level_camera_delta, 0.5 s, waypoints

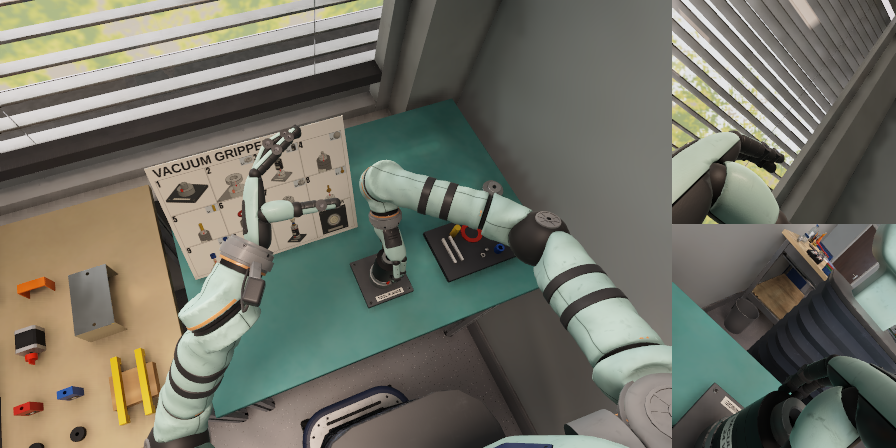R 155 836 326, 0 100 -1, 27 -1 -96, 60, tips 13 3 105, 18 76 106, 4 76 105. L -11 414 279, 86 -12 49, 50 31 -80, 81, tips 13 10 103, 18 -89 104, 3 -89 105. Base. Camera 953, 4 90 44, 100 -4 0

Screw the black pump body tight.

R501500501500500500490t500505500i500496500m500495501 L501500500 B500500500
